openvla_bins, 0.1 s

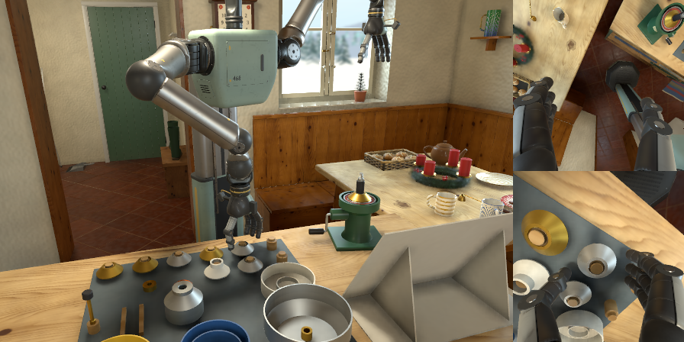R -43 205 1123, 3 95 32, 61 -27 74, 83, tips 0 -51 145, 23 49 147, 0 49 147, -23 49 147. L 448 -435 1420, 1 95 31, -77 21 -60, 126, tips 0 76 145, 23 -74 147, 0 -74 147, -23 -74 147. Base. Camera 607, -2 -95 -31

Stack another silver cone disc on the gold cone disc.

128 135 130 128 128 128 168 128 128 128 128 128 128 128 128 128 128 128 128 128 128 128 128 128 128 255 128 128 128 128 128 128 128 128 128 128 128 128 128 128 128
